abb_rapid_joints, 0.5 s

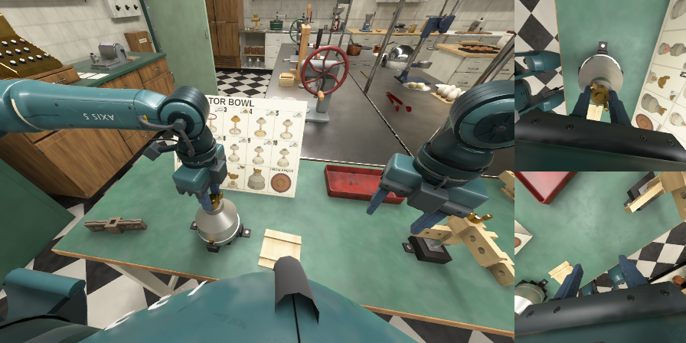R joints 127 58 -118 130 108 -82 91, 335 -219 1055, -1 0 -100, -42 -91 0, 66. L joints 105 48 -98 127 -80 86 -20, 344 155 1026, -1 0 -100, 99 -15 -1, 31. Torso joints 424. Base. Camera 111 13 1355, 71 11 -69, 15 -99 0
T_ROB_R: MoveAbsJ [127.4,58.4,-118.0,130.2,107.9,-82.0,90.9], vmax, fine, tool0;
T_ROB_R: g_MoveTo 65.8;
T_ROB_L: MoveAbsJ [104.5,47.8,-98.5,127.4,-80.4,86.0,-19.9], vmax, fine, tool0;
T_ROB_L: g_MoveTo 30.9;
Set_torso [423.6];
Set_base [0.0,0.0,0.0];

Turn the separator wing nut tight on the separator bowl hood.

T_ROB_R: MoveAbsJ [127.5,58.5,-118.0,130.2,107.8,-82.0,90.8], vmax, fine, tool0;
T_ROB_L: MoveAbsJ [101.7,48.1,-95.4,127.4,-81.4,87.4,-78.9], vmax, fine, tool0;
T_ROB_L: g_MoveTo 0.1;
Set_base [0.0,-0.1,0.0];
